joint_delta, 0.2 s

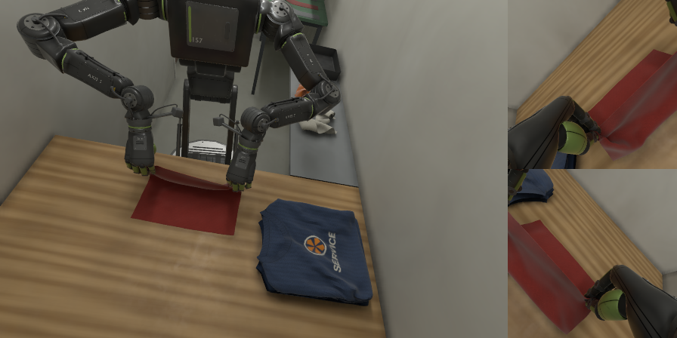R joints 82 45 -98 109 52 -66 69, 496 -154 125, -12 -2 -99, 99 9 -12, 0, tips 15 46 123, 22 54 127, 5 49 125, -13 47 122, -28 49 109. L joints 64 34 -72 98 49 -73 44, 530 104 124, -11 4 -99, -95 30 12, 0, tips 13 -44 123, 21 -50 125, 2 -50 126, -13 -47 122, -28 -49 109. Torso joints 446. Base. Camera 999 29 827, -60 16 -79, 4 98 17

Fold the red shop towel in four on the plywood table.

R505485488458519522478500t504531483i496475488m500491495r500500500l500500500 L505478496452510509476500t507470484i498520490m502510494r500499500l500500500 T498 B500500500
